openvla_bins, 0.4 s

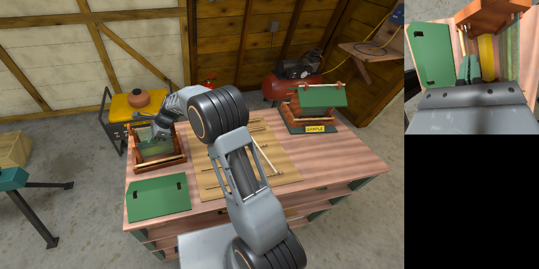R -204 24 766, -51 68 53, -28 -71 64, 2. Base. Head -12 48. Camera 1600, 0 -67 -74

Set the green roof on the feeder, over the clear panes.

128 128 127 128 128 128 36 128 128 128 128 128
